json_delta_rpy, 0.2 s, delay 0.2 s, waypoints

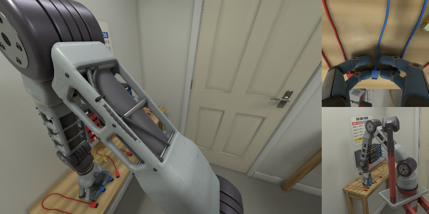R 663 180 819, -6 -4 -100, 55 -84 0, 20, tips 18 -18 131, 18 18 131, -18 18 131, -18 -18 131. Base. Camera 276 132 1414, 65 -56 -51, -65 -76 0

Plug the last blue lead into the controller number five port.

{"arm": {"position": {"x": 0.0, "y": -0.3, "z": -1.3}, "rotation": {"roll": 0.0, "pitch": 0.1, "yaw": 0.0}, "grip": 0.12, "thumb": {"thumb_x": 0.0, "thumb_y": 3.2, "thumb_z": -0.2}, "index": {"index_x": 0.0, "index_y": -3.9, "index_z": -0.2}, "middle": {"middle_x": 0.0, "middle_y": -2.8, "middle_z": 0.0}, "ring": {"ring_x": 0.0, "ring_y": 4.0, "ring_z": 0.0}}, "base": {"forward": 0.3, "left": 0.3, "turn_left": 0.0}}
